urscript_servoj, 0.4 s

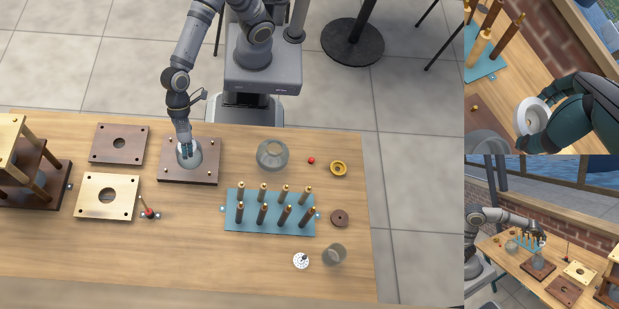R joints 65 23 37 103 20 33 -58, 495 -188 206, 0 0 -100, 98 18 0, 50, tips 13 7 105, 18 70 105, 3 70 105. Torso joints 469. Base. Camera 1012 -47 1206, -45 0 -90, -6 100 3
servoj([1.1277, 0.3935, 0.6469, 1.7909, 0.3546, 0.5734, -1.0092])
rq_move(96)
set_thumb([0.013, 0.007, 0.105])
set_index([0.018, 0.070, 0.105])
set_middle([0.003, 0.070, 0.105])
set_torso([0.469])
set_base([0.000, 0.000, 0.0000])

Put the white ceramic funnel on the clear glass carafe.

servoj([1.2234, 0.3095, 0.6694, 1.9762, 0.4604, 0.4396, -1.0391])
rq_move(142)
set_thumb([0.015, 0.028, 0.103])
set_index([0.017, 0.057, 0.103])
set_middle([0.004, 0.062, 0.103])
